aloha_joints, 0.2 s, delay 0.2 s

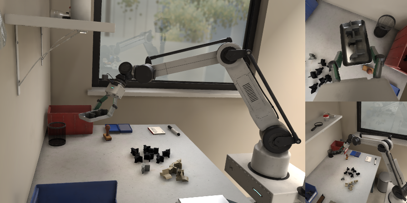R joints 29 37 109 37 75 109, 820 -271 175, 51 39 -77, 60 -80 0, 88. Torso joints 267. Camera 949 1014 583, -27 -93 -25, -96 26 8
[0.505, 0.641, 1.901, 0.651, 1.308, 1.906, 0.70, 0.267]

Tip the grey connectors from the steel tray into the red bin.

[0.581, 0.693, 1.860, 0.579, 1.161, 2.125, 0.63, 0.267]
